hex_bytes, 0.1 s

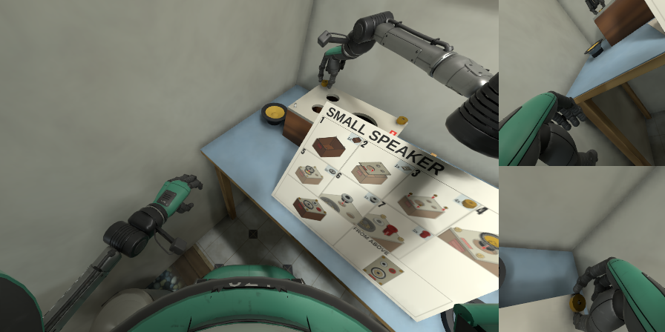R 265 377 614, 1 100 0, -8 0 100, 15, tips 6 24 124, 24 64 126, 6 44 69, -10 41 62, -22 41 56. L -176 533 247, 15 91 39, -35 41 -84, 46, tips 15 -17 124, 21 -77 125, 4 -77 125, -13 -77 121, -27 -79 109. Base. Head 0 50. Camera 527, -1 83 56, 100 1 0

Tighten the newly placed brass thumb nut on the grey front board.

800800800800800800F5281B81A8037F37E380480080080080080080080080080080080080080080080085C800800800800800800800800800800800800800800800800800800800800
